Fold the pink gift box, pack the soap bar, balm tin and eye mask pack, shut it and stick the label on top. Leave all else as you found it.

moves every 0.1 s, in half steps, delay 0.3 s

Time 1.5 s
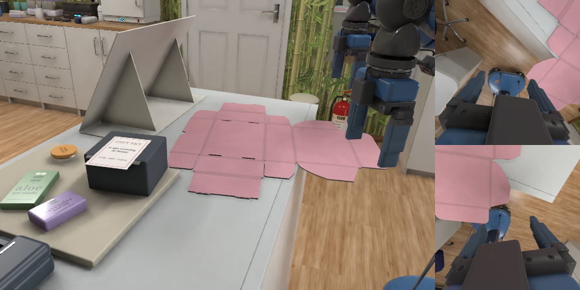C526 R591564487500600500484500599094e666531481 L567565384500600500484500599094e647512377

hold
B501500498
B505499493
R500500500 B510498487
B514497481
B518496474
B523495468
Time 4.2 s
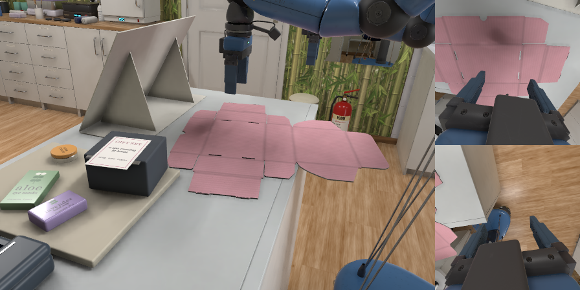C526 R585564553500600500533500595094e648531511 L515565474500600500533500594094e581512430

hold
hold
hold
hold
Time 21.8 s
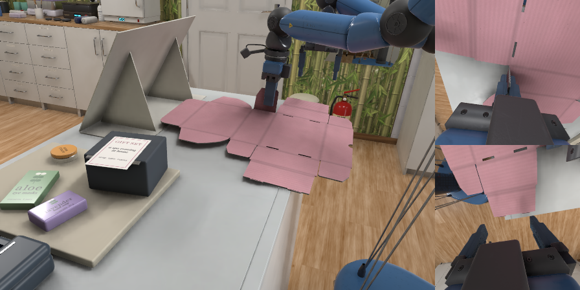C526 R581569519500600500406500535094e655532502 L538584498495600502466500406006e594516438

L469504511500500500500
L480510507499502498500
L489514503499502496500
L496516501499500496500
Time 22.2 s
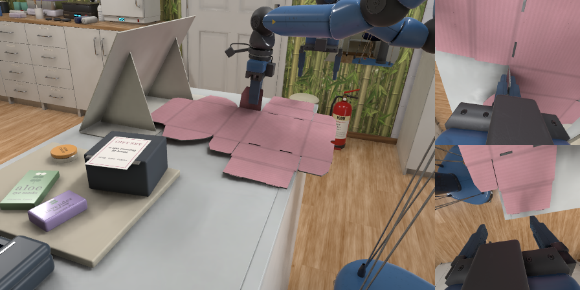C526 R581569519500600500406500535094e655532502 L529585501495600502466500406006e587509443

hold
hold
L502500499
hold
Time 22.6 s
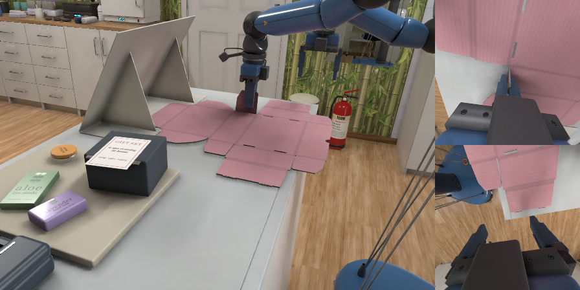C526 R581569519500600500406500535094e655532502 L527588502498600501465500406006e581500448

L500500500500500500540
L497500505503500503540
L493498511505500503540
L497500512503500503540
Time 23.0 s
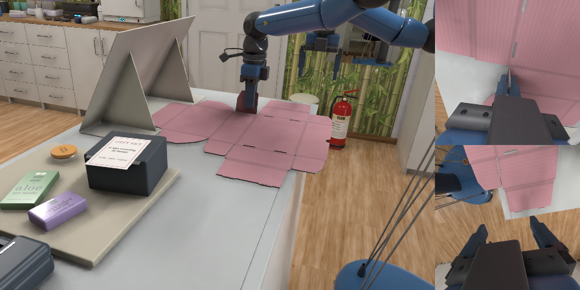C526 R581569519500600500406500535094e655532502 L527588502498600501465500406006e580500448

L500500510501500502540
L504500509502500500527
R501498494 L504494507502500500522
R496498474501502502500 L503468505497500497500
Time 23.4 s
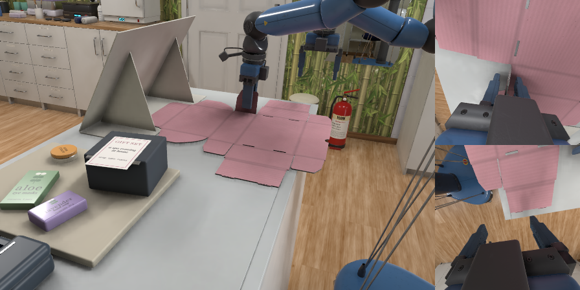C526 R581569519500600500406500535094e655532502 L527588503496600503465502406040e581500448

R491500453 L500442500492500492500
R490500440500502502500 L498428500
R490500440500504502500 L501432494497498495500
R490500440 L504444476502480492500
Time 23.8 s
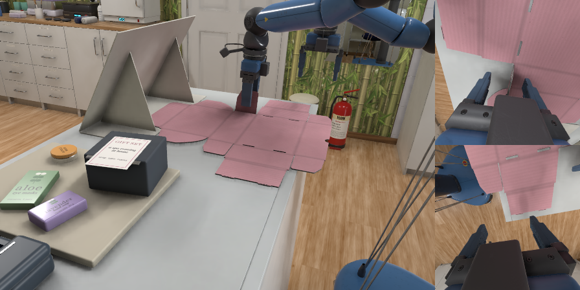C526 R580569516499600500407499535094e656533502 L527583505498600502465501406070e581500448

R490500440500502502500 L505458456505460489500
R489500442500504502500 L506484440506442483500
R489500442 L506502432509428480500
R490500440500502502500 L507512430510422478500
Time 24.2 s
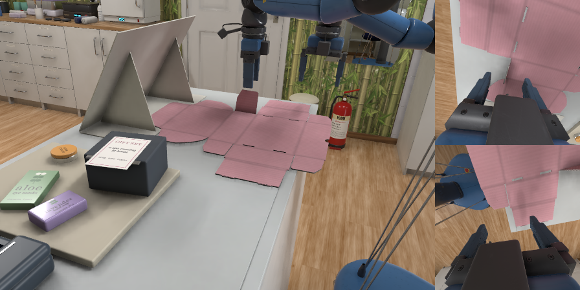C526 R578569501498600501407498538094e655532500 L527569500504600503480503402070e583506443

R490500440500504502500 L507516430510422476500
R489500442500504502500 L506522433510422476500
R489500442500502502500 L502532439510422478500
R489502442500502502500 L499546452510422478500
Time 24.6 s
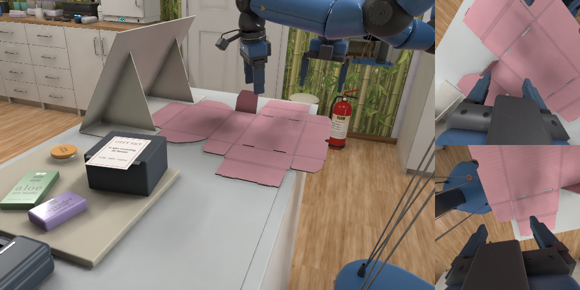C526 R575569488497600501409497540094e653532498 L529570485515598516536510407070e585515430

R489504442500504502500 L494558464510426478500
R491510444 L492562471507436481500
R492520447500502502500 L492560475506450485500
R491532459500502502500 L496548485504472493500
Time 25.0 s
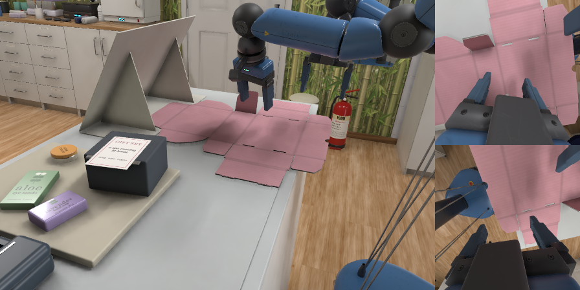C526 R573570477496600502409496542094e651532496 L529578475517593531579506439070e589520420

R496544472500504502500 L497532495
R499554487 L500522500
R500554498 L502518500
R500532500 L502516499
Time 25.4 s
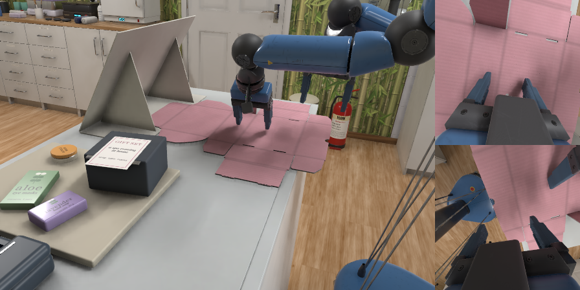C526 R571575466495600502410494544094e648531493 L527590471515590540594500466070e591522415

R500510500 L503524495
hold
R496502501 L503524495
hold
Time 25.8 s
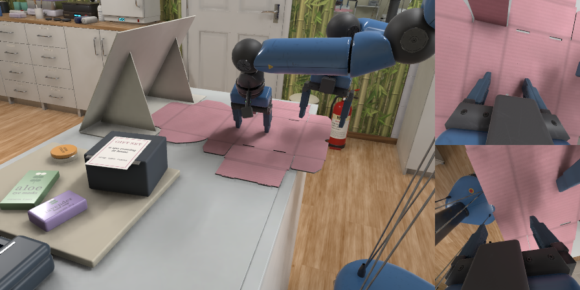C526 R572584465494600502411494545094e649531493 L527592471514590540594500465069e589522416

hold
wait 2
R494500501
R492500500
hold
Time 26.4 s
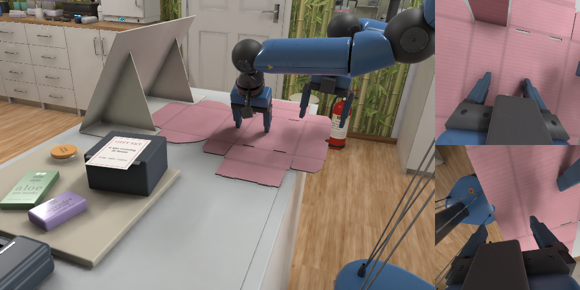C526 R572584465494600502411494545094e649531493 L527592471515590541594500465069e589522416

R494502499
hold
hold
R491526502
R486548505
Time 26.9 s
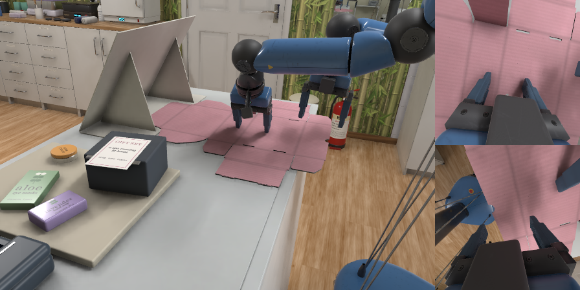C526 R571584465494600502411494545094e648531493 L527592471515590541594500465069e589522416

R486544505
R489528503
R487518503
R483510504
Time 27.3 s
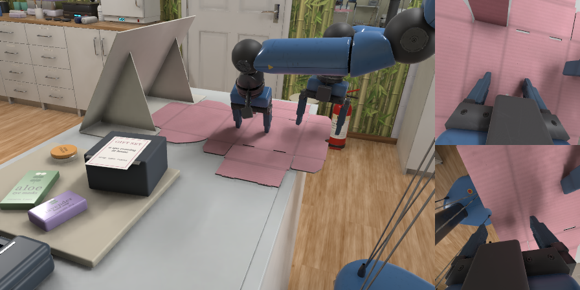C526 R570591466494600502411494545094e648531493 L527592471515590541594500465069e589522416

R480504505
R480502505498500500500
R482498506486500505500
R483494504474498512500
